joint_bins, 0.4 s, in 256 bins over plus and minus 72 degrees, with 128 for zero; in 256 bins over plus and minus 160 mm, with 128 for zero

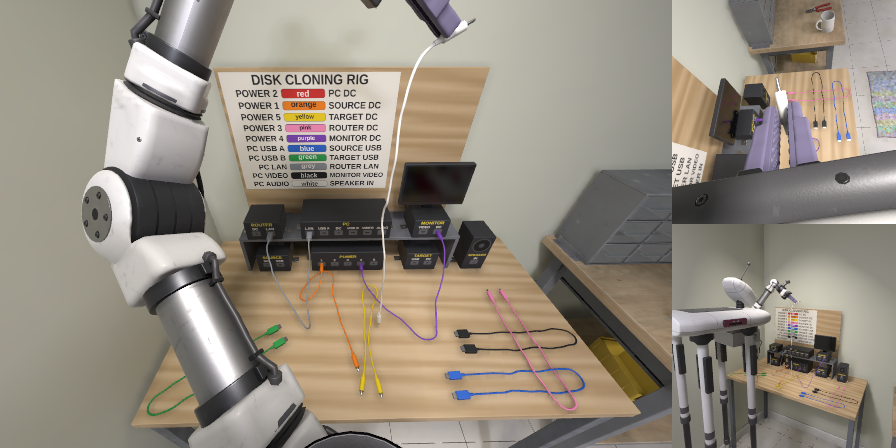R joints -55 113 35 81 -130 -93 11, 654 -51 683, 28 -74 -61, -94 -35 0, 9. Torso joints 673. Base. Camera 256 14 677, 78 13 -61, 16 -99 0

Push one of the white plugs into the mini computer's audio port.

131 128 127 136 130 133 119 1 129 128 128 128
